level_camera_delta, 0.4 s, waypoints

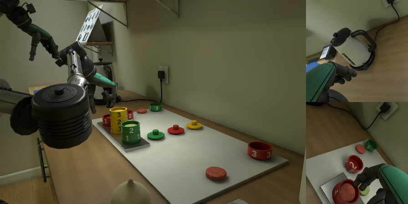R -191 212 802, 1 100 -1, 59 0 81, 59, tips 15 10 124, 24 84 125, 7 84 125, -10 40 66, -21 39 59. L -445 33 966, 0 100 0, -51 0 -86, 96, tips 15 12 123, 21 -106 124, 4 -106 125, -13 -107 122, -28 -104 102. Base. Camera 305, -1 24 97, 100 4 0

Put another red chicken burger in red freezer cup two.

R575501618499476500502t500499500i500500500m500500500r500501499l500500500 L500500500 B500500500
